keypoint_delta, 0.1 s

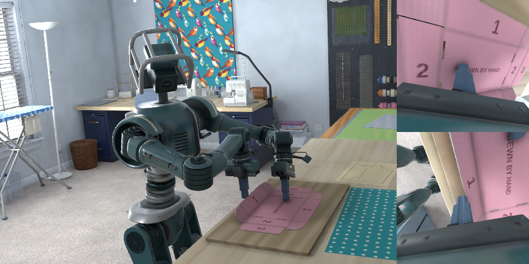R 118 579 1609, 5 100 -2, 89 -5 -45, 0. L 265 611 1639, -5 91 -42, -44 -40 -81, 0. Base. Camera 639, -2 21 98, 100 8 0

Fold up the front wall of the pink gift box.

R510499495521500490529493486 L501516498496500500500503507 B500500500
